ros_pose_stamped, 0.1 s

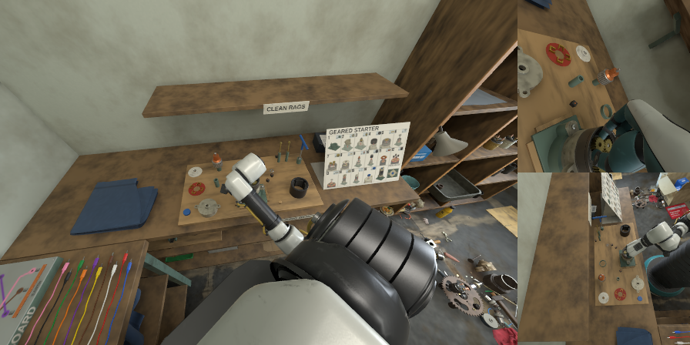R 414 -336 151, -4 -27 -96, 99 -11 -1, 9, tips 15 30 124, 15 62 125, 7 45 64, -10 41 58, -21 41 52. Base. Head -44 49. Camera 49 -58 724, 47 -46 -75, -69 -72 0
pose: {position: {x: 0.4136, y: -0.3358, z: 0.1505}, orientation: {x: 0.737, y: 0.662, z: -0.105, w: 0.088}}
gripper: {position: 0.0085}
thumb: {thumb_x: 0.0151, thumb_y: 0.0297, thumb_z: 0.1243}
index: {index_x: 0.0154, index_y: 0.0618, index_z: 0.1254}
middle: {middle_x: 0.0068, middle_y: 0.0447, middle_z: 0.0643}
ring: {ring_x: -0.0102, ring_y: 0.0414, ring_z: 0.0579}
little: {little_x: -0.0214, little_y: 0.0413, little_z: 0.0524}
base: {forward: 0.0000, left: 0.0000, turn_left: 0.000}
head: {pan: -0.768, tilt: 0.847}

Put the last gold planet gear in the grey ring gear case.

pose: {position: {x: 0.4137, y: -0.3354, z: 0.1501}, orientation: {x: 0.737, y: 0.662, z: -0.105, w: 0.088}}
gripper: {position: 0.0000}
thumb: {thumb_x: 0.0160, thumb_y: 0.0356, thumb_z: 0.1229}
index: {index_x: 0.0164, index_y: 0.0561, index_z: 0.1239}
middle: {middle_x: 0.0067, middle_y: 0.0442, middle_z: 0.0644}
ring: {ring_x: -0.0095, ring_y: 0.0410, ring_z: 0.0584}
little: {little_x: -0.0208, little_y: 0.0405, little_z: 0.0528}
head: {pan: -0.766, tilt: 0.847}
